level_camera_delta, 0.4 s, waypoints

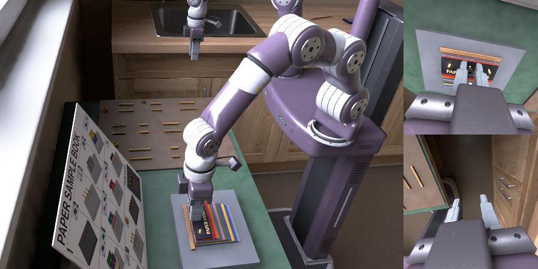R 19 613 1387, 0 100 0, -19 0 98, 37. L 40 675 615, 0 100 0, -19 0 98, 17. Base. Camera 1555, 5 59 81, 100 -8 0

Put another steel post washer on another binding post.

R500500500500500500500 L498509499500500500495 B500500500
